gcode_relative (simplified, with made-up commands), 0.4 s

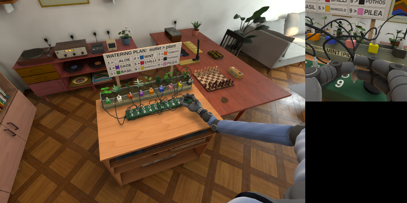R 914 -391 99, 92 40 -7, 40 -91 7, 0, tips 0 -14 159, 15 4 161, -15 11 161. Base. Camera 135 -21 919, 68 -9 -73, -14 -99 -1

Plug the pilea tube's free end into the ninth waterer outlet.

G91 G1 X25.4 Y23.5 Z-5.3 A2.4 B-0.4 C-0.1 S0.0
